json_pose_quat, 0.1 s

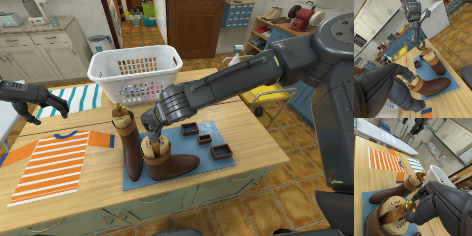R 420 46 329, 0 0 -100, 71 71 0, 15, tips 13 20 104, 13 58 105, 5 37 53, -8 36 47, -18 35 43. L 434 319 419, -1 0 -100, -38 93 0, 52, tips 13 -7 105, 20 -72 105, 6 -72 105, -8 -34 55, -18 -33 50. Base. Head -6 48. Camera 132 -6 716, 66 -7 -74, -10 -100 0
{"right": {"position": [0.420, 0.046, 0.329], "rotation": [0.001, 0.382, 0.924, 0.000], "gripper": 0.015, "thumb": [0.013, 0.020, 0.104], "index": [0.013, 0.058, 0.105], "middle": [0.005, 0.037, 0.053], "ring": [-0.008, 0.036, 0.047], "little": [-0.018, 0.035, 0.043]}, "left": {"position": [0.434, 0.319, 0.419], "rotation": [0.003, 0.191, -0.982, -0.002], "gripper": 0.052, "thumb": [0.013, -0.007, 0.105], "index": [0.020, -0.072, 0.105], "middle": [0.006, -0.072, 0.105], "ring": [-0.008, -0.034, 0.055], "little": [-0.018, -0.033, 0.050]}, "base": [0.000, 0.000, 0.000], "head": [-0.099, 0.837]}

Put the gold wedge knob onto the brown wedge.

{"right": {"position": [0.420, 0.046, 0.325], "gripper": 0.000, "thumb": [0.014, 0.035, 0.101], "index": [0.015, 0.044, 0.101], "ring": [-0.008, 0.035, 0.047]}, "head": [-0.098, 0.837]}
